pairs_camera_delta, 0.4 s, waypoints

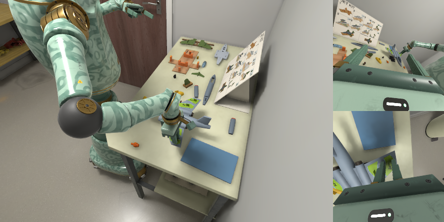R 39 113 762, 15 69 71, -40 70 -60, 18. L -125 -532 1020, 71 60 -38, -64 30 -71, 110. Base. Camera 1540, -2 -66 -75

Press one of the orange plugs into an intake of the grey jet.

R: position x=+5 y=-28 z=-34 rotation rx=-7.1 ry=+11.5 rz=-14.0 | L: position x=+0 y=+0 z=+0 | base forward=+0 left=+0 turn_left=+0.0
